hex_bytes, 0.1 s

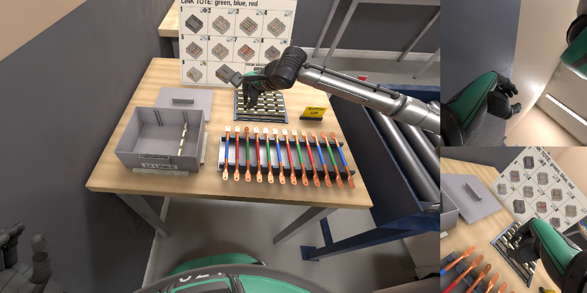R 94 396 466, -3 100 8, -27 -8 96, 4, tips 15 33 124, 16 61 125, 6 44 74, -10 40 66, -21 39 59. L -269 289 47, 33 -61 71, 89 46 -2, 21, tips 15 -29 124, 21 -64 126, 4 -65 125, -12 -65 122, -28 -67 110. Base. Head -10 49. Camera 482, 1 81 59, 100 -1 0

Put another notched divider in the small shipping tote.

76283A84C7FC7F28D1F42800800800800800800800800800800800800800800800800800800800800800C85800800800800800800800800800800800800800800800800800800800800
